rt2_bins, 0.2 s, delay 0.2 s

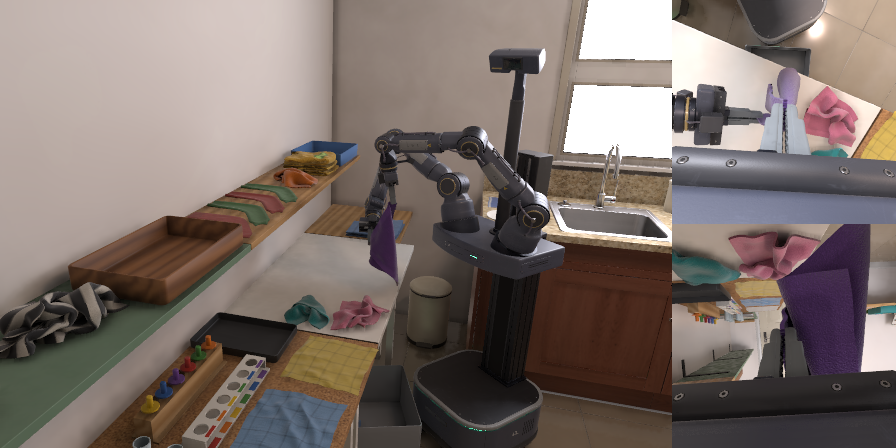R 444 -250 942, 55 71 -44, -79 61 0, 3. L 407 -168 1134, -15 9 -98, 49 87 0, 3. Base. Camera 1532 1277 1670, -49 -81 -33, -86 51 1

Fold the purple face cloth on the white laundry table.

0 115 113 138 108 142 137 255 127 131 125 128 126 100 255 128 128 128
